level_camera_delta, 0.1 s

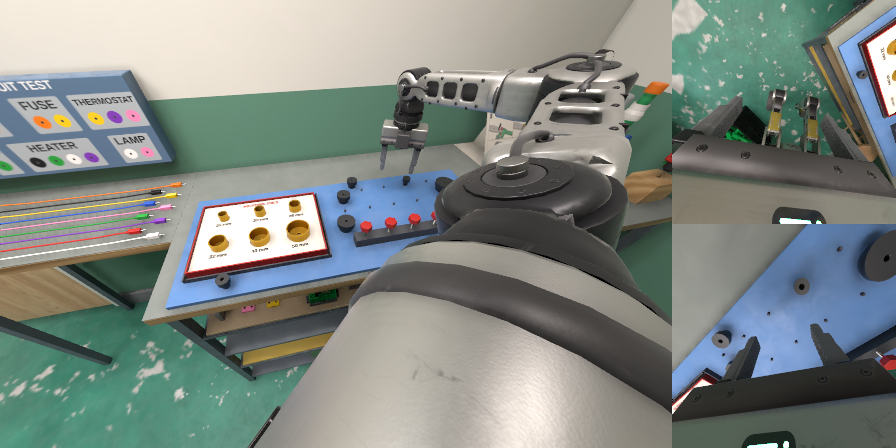R 177 351 573, 0 100 0, 96 0 -27, 71. L -338 157 2, 0 100 0, 60 0 80, 110. Base. Head -53 46. Camera 1214, 0 72 70, 100 0 0

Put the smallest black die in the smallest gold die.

R532499523500510500500 L500500500 B500500500 E500500
